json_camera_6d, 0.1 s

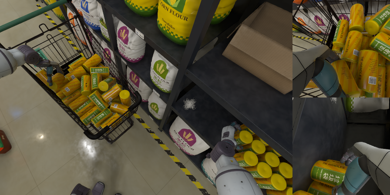R 528 232 867, 83 31 46, 7 -88 47, 81, tips 22 7 153, 30 109 155, 6 108 154. L -640 -136 1076, -3 79 61, -6 61 -79, 118, tips 21 13 151, 30 -127 154, 6 -124 155. Base. Camera 1675, 2 -46 -89
{"right": {"position": [0.528, 0.232, 0.867], "rotation": [-0.556, 0.361, 0.748, 0.068, -0.878, 0.474], "gripper": 0.081, "thumb": [0.022, 0.007, 0.153], "index": [0.030, 0.109, 0.155], "middle": [0.006, 0.108, 0.154]}, "left": {"position": [-0.640, -0.136, 1.076], "rotation": [0.998, 0.059, -0.032, -0.062, 0.611, -0.789], "gripper": 0.118, "thumb": [0.021, 0.013, 0.151], "index": [0.030, -0.127, 0.154], "middle": [0.006, -0.124, 0.155]}, "base": [0.000, 0.000, 0.000]}

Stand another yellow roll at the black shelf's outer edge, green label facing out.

{"right": {"position": [0.478, 0.233, 0.848], "rotation": [-0.558, 0.361, 0.747, 0.068, -0.877, 0.475], "gripper": 0.081, "thumb": [0.022, 0.007, 0.153], "index": [0.030, 0.108, 0.155], "middle": [0.006, 0.109, 0.154]}, "left": {"position": [-0.626, -0.169, 1.036], "rotation": [0.997, 0.059, -0.041, -0.068, 0.608, -0.791], "gripper": 0.103, "thumb": [0.021, 0.008, 0.152], "index": [0.030, -0.120, 0.156], "middle": [0.006, -0.119, 0.155]}, "base": [0.000, 0.000, 0.000]}
